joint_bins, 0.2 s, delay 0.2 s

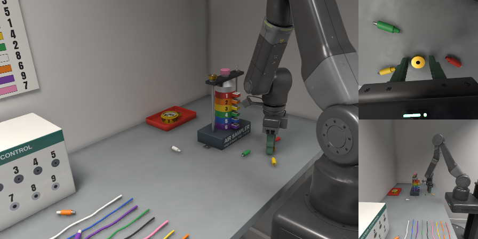R joints 25 42 115 0 23 -46, 347 -204 817, 0 0 -100, 36 -93 0, 44. Torso joints 459. Base. Camera -73 635 1323, 65 -65 -40, -72 -69 -5

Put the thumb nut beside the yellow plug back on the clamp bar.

128 128 127 128 129 128 101 128 128 128 128
